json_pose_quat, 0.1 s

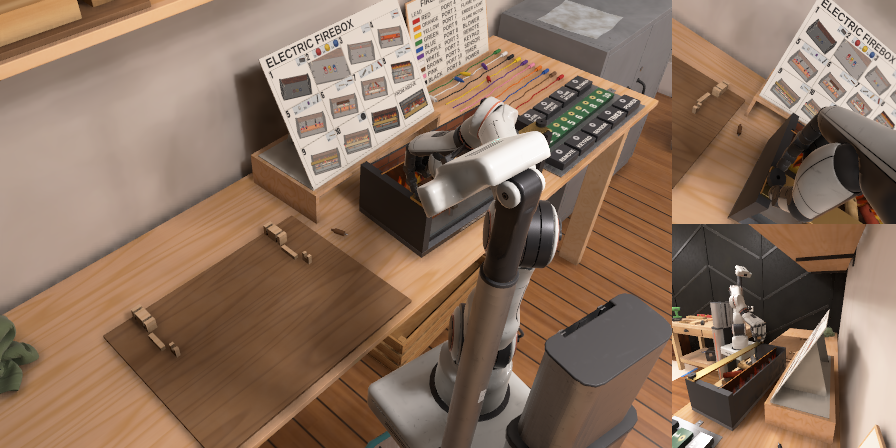R 451 -159 199, 2 4 -100, 99 14 2, 11, tips 18 45 177, 23 90 179, 9 64 99, -14 58 89, -31 57 80. Base. Camera -438 662 1199, 61 -40 -68, -54 -84 0
{"arm": {"position": [0.451, -0.159, 0.199], "rotation": [0.008, -0.655, -0.755, -0.022], "gripper": 0.011, "thumb": [0.018, 0.045, 0.177], "index": [0.023, 0.090, 0.179], "middle": [0.009, 0.064, 0.099], "ring": [-0.014, 0.058, 0.089], "little": [-0.031, 0.057, 0.080]}, "base": [0.000, 0.000, 0.000]}

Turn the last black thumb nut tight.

{"arm": {"position": [0.450, -0.158, 0.199], "rotation": [0.008, -0.655, -0.755, -0.021], "gripper": 0.014, "thumb": [0.021, 0.041, 0.177], "index": [0.022, 0.094, 0.179], "little": [-0.030, 0.057, 0.080]}}
